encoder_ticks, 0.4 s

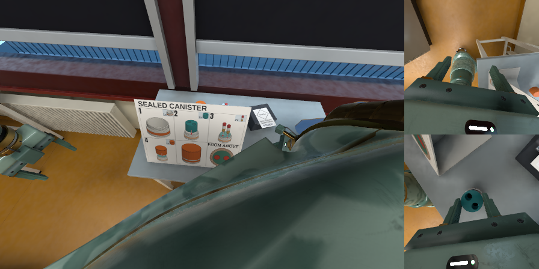R joints -47 4 44 136 86 -103 151, 128 -382 933, 30 21 -93, 57 -82 0, 48. L joints 54 52 -49 111 121 -134 133, 420 281 1082, 1 0 -100, 57 -82 0, 89. Torso joints 457. Base. Camera 89 -33 1477, 42 -25 -87, -50 -86 0
1510,2096,2552,3590,3022,881,3772,48,2659,2635,1492,3316,3419,522,3562,89,457,0,0,2048

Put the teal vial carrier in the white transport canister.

1526,2075,2537,3555,2989,904,3725,38,2659,2635,1492,3316,3419,522,3561,89,457,0,0,2048
